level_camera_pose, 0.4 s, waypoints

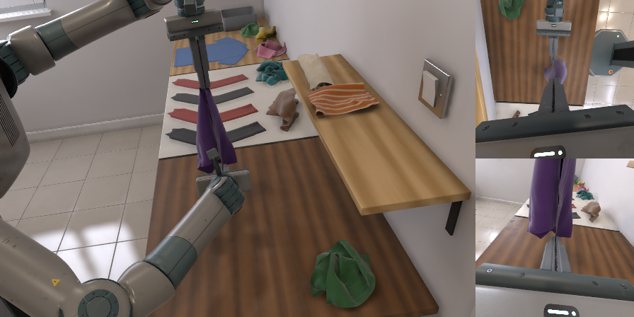R -111 630 875, -9 38 92, 100 0 10, 2. L -127 381 912, 2 100 -9, -96 0 -28, 2. Base. Camera 1528, -6 56 82, 99 11 0
R472658469491538592600500510002 L468595478502600491404500472002 B500500500

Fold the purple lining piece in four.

R472654463492547588600500510000 L467597480500600491400500493005
